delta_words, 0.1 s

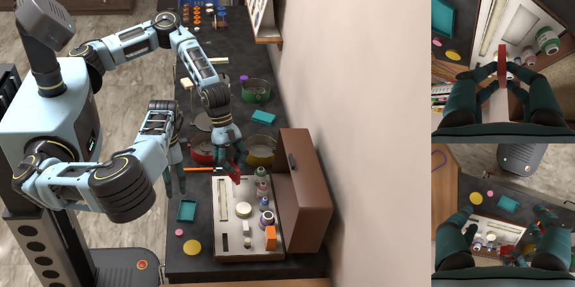R -123 810 748, 0 100 0, -36 0 93, 96, tips 18 -56 131, 19 56 131, -19 56 131, -19 -56 131. L 55 859 836, 24 87 -44, 88 0 48, 7, tips 19 10 131, 19 -13 131, -19 -12 131, -19 11 131. Base. Camera 1013, 0 68 74, 100 0 0

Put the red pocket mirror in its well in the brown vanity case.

R right 0 open 1t500500500i500500500m500500500r500500500 L left 12 down 11 near 66 cw 12 close 7t500485493i500524487m500523488r500478488 B500500500
